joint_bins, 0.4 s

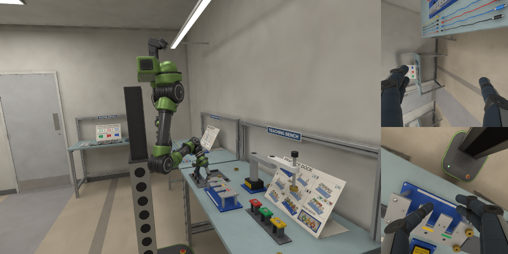R joints -45 -25 125 -41 -105 -86, 272 -129 983, 0 0 -100, -53 85 0, 41, tips 0 -29 145, 12 29 146, -12 29 147. L joints 88 -12 135 0 -108 0, 94 631 1134, 3 82 -58, -2 -58 -82, 126, tips 0 75 145, 12 -74 147, -12 -74 147. Torso joints 801. Base. Camera -92 -1285 1522, 25 96 -16, 96 -26 -6

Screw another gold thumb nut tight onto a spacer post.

167 130 146 124 125 101 83 128 128 128 128 128 128 128 128 128 128 128 128 128 128 128 255 128 128 128 128 128 128 128 128 128 128 128 128 128
